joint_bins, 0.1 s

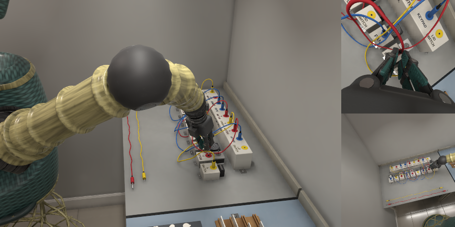R joints 142 42 29 121 -84 -39 41, 705 -225 108, 36 13 -92, 40 -91 3, 11. Torso joints 584. Base. Camera 175 -1055 810, 36 78 -51, 91 -42 1

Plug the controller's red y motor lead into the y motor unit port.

127 128 127 129 124 131 131 0 128 128 128 128
